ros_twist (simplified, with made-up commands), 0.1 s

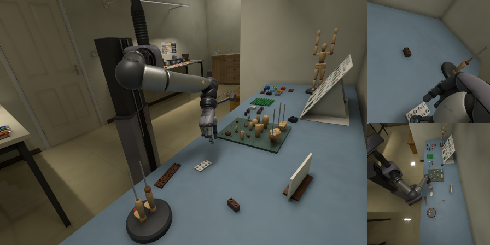R 399 -363 820, 16 -6 -99, -29 -96 2, 15, tips 13 20 105, 13 59 105, 5 36 62, -9 34 55. Base. Camera 432 -922 1143, -22 89 -40, 98 19 -12

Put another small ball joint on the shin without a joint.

twist: {linear: {x: 0.116, y: 0.208, z: -0.020}, angular: {x: 0.04, y: 0.10, z: 0.18}}
gripper: {position: 0.015}
thumb: {thumb_x: 0.000, thumb_y: 0.000, thumb_z: 0.000}
index: {index_x: 0.000, index_y: 0.000, index_z: 0.000}
middle: {middle_x: 0.000, middle_y: 0.000, middle_z: 0.000}
ring: {ring_x: 0.000, ring_y: 0.000, ring_z: 0.000}
cmd_vel: {linear: {x: 0.000, y: 0.000}, angular: {z: 0.00}}
